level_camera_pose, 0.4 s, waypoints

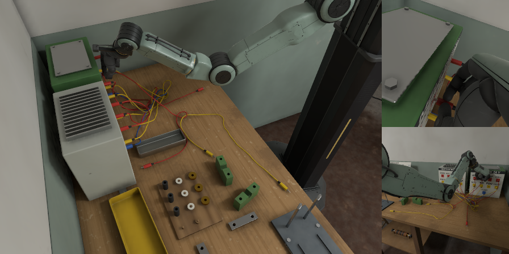R -335 663 876, -32 94 -13, -40 -1 92, 0, tips 23 43 128, 25 69 131, 8 54 77, -14 51 69. Base. Camera 827, 0 74 67, 100 1 0
R416666469468594487460499592000t500500500i500500500m500500500r500500500 B500500500

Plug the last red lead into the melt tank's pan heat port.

R415666469468594487460499592000t504524485i505476484m500501499
